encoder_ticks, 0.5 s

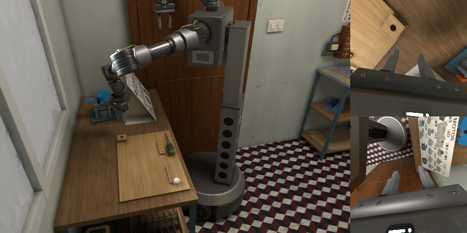R joints 152 -3 -102 110 -46 52 -88, 312 46 533, 0 0 -100, 82 58 0, 48. L joints 82 61 -110 104 -65 -10 14, 429 442 104, 0 0 -100, 89 -46 0, 47. Torso joints 848. Base. Camera -280 1459 842, 30 -80 -52, -94 -35 -2
3782,2019,888,3300,1526,2640,1052,48,2977,2748,797,3233,1313,1930,2205,47,848,0,0,2048

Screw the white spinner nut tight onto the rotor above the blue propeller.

3783,2019,888,3300,1526,2639,1052,48,2898,2911,798,3314,1382,1870,2352,47,848,0,0,2048
